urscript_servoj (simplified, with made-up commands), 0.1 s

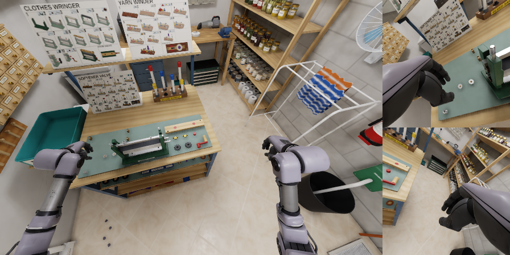R joints 13 22 126 14 -98 17, 489 -356 291, 5 -2 -100, 99 -14 5, 16, tips 15 31 124, 22 63 125, 5 62 125, -11 40 66, -27 38 59. L joints 7 45 96 27 -68 31, 511 557 196, 1 0 -100, -91 -42 -1, 28, tips 15 -25 124, 22 -68 125, 5 -68 125, -11 -40 66, -27 -38 60. Torso joints 649. Base. Head 0 55. Camera 232 0 852, 57 0 -82, 0 -100 0
right: servoj([0.2237, 0.3761, 2.2005, 0.2384, -1.7177, 0.3040])
right: rq_move(213)
right: set_thumb([0.015, 0.031, 0.124])
right: set_index([0.022, 0.063, 0.125])
right: set_middle([0.005, 0.062, 0.125])
right: set_ring([-0.011, 0.040, 0.066])
right: set_little([-0.027, 0.038, 0.059])
left: servoj([0.1180, 0.7851, 1.6686, 0.4745, -1.1790, 0.5358])
left: rq_move(181)
left: set_thumb([0.015, -0.025, 0.124])
left: set_index([0.022, -0.068, 0.125])
left: set_middle([0.005, -0.068, 0.125])
left: set_ring([-0.011, -0.040, 0.066])
left: set_little([-0.027, -0.038, 0.060])
set_torso([0.649])
set_base([0.000, 0.000, 0.0000])
set_head([0.0019, 0.9609])

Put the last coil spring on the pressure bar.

right: servoj([0.2239, 0.3739, 2.2006, 0.2348, -1.7186, 0.3017])
right: set_thumb([0.015, 0.031, 0.125])
right: set_index([0.021, 0.062, 0.125])
right: set_middle([0.005, 0.062, 0.126])
left: servoj([0.0508, 0.8426, 1.5648, 0.5301, -1.0410, 0.5300])
left: rq_move(180)
left: set_ring([-0.011, -0.040, 0.065])
left: set_little([-0.027, -0.038, 0.059])
set_base([0.000, 0.000, -0.0001])
